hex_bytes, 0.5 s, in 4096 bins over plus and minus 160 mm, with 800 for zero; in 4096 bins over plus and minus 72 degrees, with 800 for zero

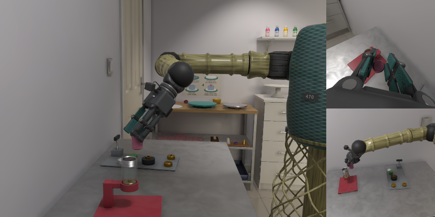R -81 215 870, -59 73 -34, -51 -2 86, 31. Camera 448, 0 16 99, 100 -1 0

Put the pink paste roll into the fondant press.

8CA5FF87283C7FE7B7BA6
